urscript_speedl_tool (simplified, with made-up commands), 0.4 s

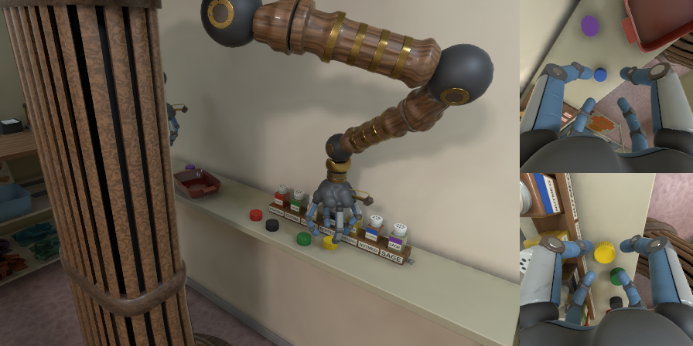R 234 609 978, -1 100 -1, -100 -1 -7, 75, tips 0 -47 179, 47 0 179, 0 47 179, -47 0 179. L -443 496 1569, 1 100 0, 77 0 -64, 75, tips 0 47 179, 47 0 179, 0 -47 179, -47 0 179. Base. Camera 1531, 0 39 92, 100 -1 0

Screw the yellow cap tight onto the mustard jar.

right: speedl(in_tool([-0.002, 0.000, 0.066, 0.00, 0.00, 0.00]), a=5)
right: rq_move(157)
right: set_thumb([0.000, 0.000, 0.000])
right: set_index([0.000, 0.000, 0.000])
right: set_middle([0.000, 0.000, 0.000])
right: set_ring([0.000, 0.000, 0.000])
left: speedl(in_tool([0.000, 0.000, 0.000, 0.00, 0.00, 0.00]), a=5)
left: rq_move(157)
left: set_thumb([0.000, 0.000, 0.000])
left: set_index([0.000, 0.000, 0.000])
left: set_middle([0.000, 0.000, 0.000])
left: set_ring([0.000, 0.000, 0.000])
set_base([0.000, 0.000, 0.000])
